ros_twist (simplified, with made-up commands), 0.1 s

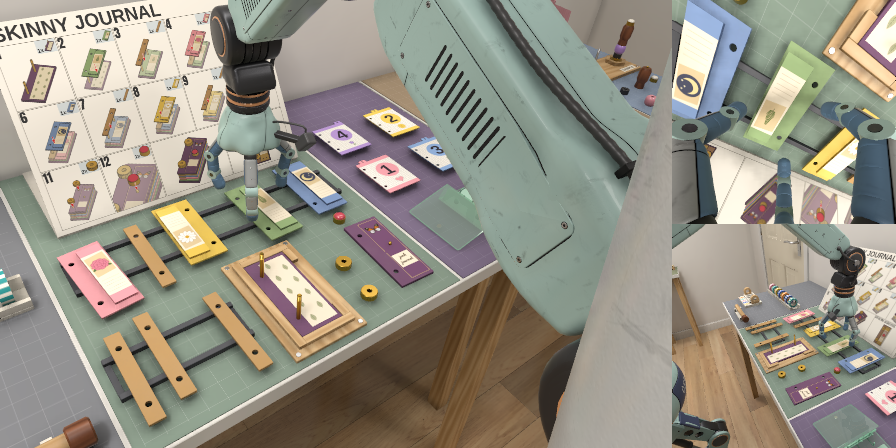R 593 -75 42, 0 0 -100, -3 100 0, 93, tips 0 -55 147, 47 27 146, -47 27 147. Base. Camera -40 278 582, 59 -50 -64, -59 -80 7

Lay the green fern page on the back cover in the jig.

twist: {linear: {x: -0.004, y: 0.000, z: -0.045}, angular: {x: 0.00, y: 0.02, z: 0.06}}
gripper: {position: 0.094}
thumb: {thumb_x: 0.000, thumb_y: 0.000, thumb_z: 0.000}
index: {index_x: 0.000, index_y: 0.000, index_z: 0.000}
middle: {middle_x: 0.000, middle_y: 0.000, middle_z: 0.000}
cmd_vel: {linear: {x: 0.000, y: 0.000}, angular: {z: 0.00}}
